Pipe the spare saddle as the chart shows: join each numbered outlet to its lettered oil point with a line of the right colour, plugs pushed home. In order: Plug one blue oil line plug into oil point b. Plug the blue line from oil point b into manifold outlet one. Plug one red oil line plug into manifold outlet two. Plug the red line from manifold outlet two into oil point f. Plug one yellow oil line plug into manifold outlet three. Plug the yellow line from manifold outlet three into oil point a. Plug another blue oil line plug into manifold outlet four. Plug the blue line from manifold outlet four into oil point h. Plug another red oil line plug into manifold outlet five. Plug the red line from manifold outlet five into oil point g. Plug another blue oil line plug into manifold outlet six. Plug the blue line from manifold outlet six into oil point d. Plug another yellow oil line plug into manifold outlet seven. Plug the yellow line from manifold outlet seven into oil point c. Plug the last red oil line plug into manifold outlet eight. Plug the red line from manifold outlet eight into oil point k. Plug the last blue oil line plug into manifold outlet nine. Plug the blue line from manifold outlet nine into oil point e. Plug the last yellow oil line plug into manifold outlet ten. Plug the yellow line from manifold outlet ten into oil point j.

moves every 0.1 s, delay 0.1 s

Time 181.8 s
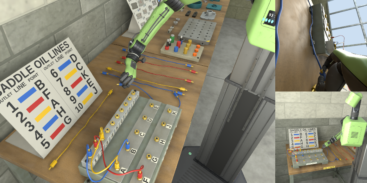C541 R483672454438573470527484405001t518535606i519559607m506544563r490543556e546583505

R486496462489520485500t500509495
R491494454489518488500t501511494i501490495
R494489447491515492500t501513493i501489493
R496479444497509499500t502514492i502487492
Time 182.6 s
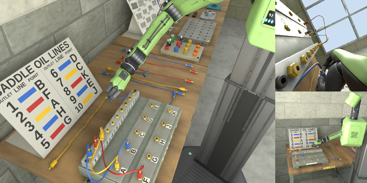C541 R476658414445580476486462408001t518535605i519559607m506545562r490543556e545593497

R502476470485514486500t500508496i501492496
R502484477483515483500t501510495i502490495m500500501
R501489481484516483500t501508496i502492496m500499501
R501494483484516483500t501510495i502490495r500499500
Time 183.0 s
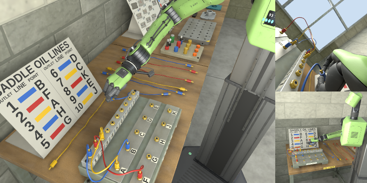C541 R477648401455584470461452422002t518535605i518559607m506546562r489544555e544597494

R501497485484516483500t500507496i501493496
R501500486485516483500
R501501486485516483500
R501503486485517483500i501493497
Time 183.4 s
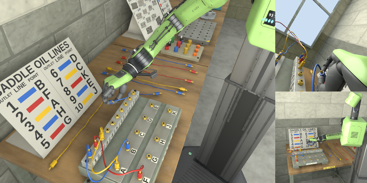C541 R478646394469586460432450446002t517535605i518559607m506545563r489543555e548605488

R501504486486517483500
R501505485486517483500
R500505485486517483500t501509496i501492496r500500501
R499506484487517483500
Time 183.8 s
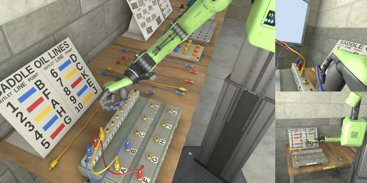C541 R479648387479583448410462476002t517535605i518559607m506545563r489543555e552613480

R498506483488517483500
R497505483489517484500
R496504484491515485500
R495502486494513488500
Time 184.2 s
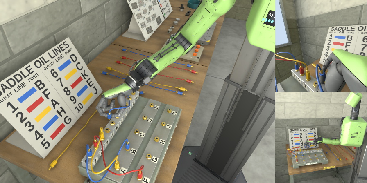C541 R478650380485576437401485506002t517535605i518559607m506545563r489543556e555620468

R495501489497510491500
R497501494499505495500
R499500498500502498500
hold
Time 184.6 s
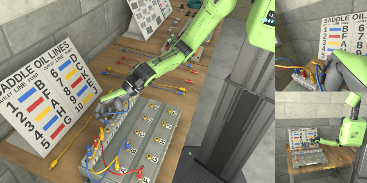C541 R477651375486574435402500520002t517535605i518559607m506545563r489543556e555623459

hold
hold
hold
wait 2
R500501499495498503500
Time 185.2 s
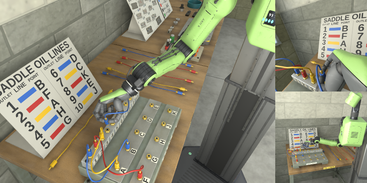C541 R477651375486575435402500521002t517535605i518559607m506545563r489543556e555623458

R499502498491495507500
R500502499489494508500t502510496i502491496
R502502499490495507500t501509496
R501504500494497504500
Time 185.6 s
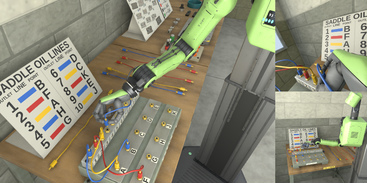C541 R477651374485566427401495515002t517535605i518559607m506545563r489543556e556623462

R500505500
R500506499499500500500
R500505499
R500505500500500500500
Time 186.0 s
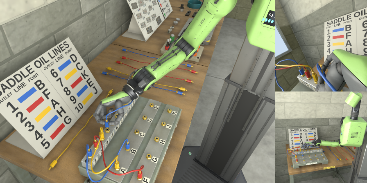C541 R477653374485561422401492513002t517535606i519559607m506545563r489543556e557623463

R500506500
R500506500
R500505500501500500500
R500505500504500500500t501510495
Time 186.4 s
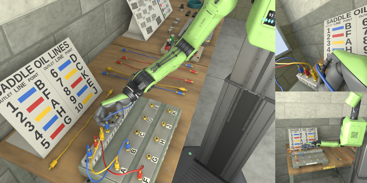C541 R477655374485561422401492513002t518535606i519559607m506545563r489543556e558623462

R500504500508500499500t501512494i501489494
R500504500510500498500t501514493i502487493
R500503500511500498500t502515492i503485492
R501503501511500498500t502517490i504484490
